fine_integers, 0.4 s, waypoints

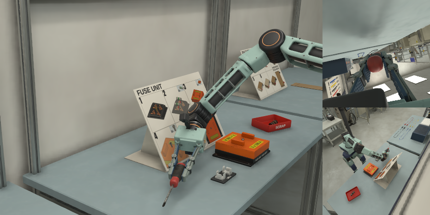R 472 337 68, -29 87 -39, -95 -32 -1, 28. Base. Camera -148 1288 610, 56 -78 -29, -81 -59 2
47168,33748,6814,-17811,12618,11706,2818,0,0,0

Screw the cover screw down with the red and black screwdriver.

47070,29813,14642,-22431,10433,11625,1907,0,5,1
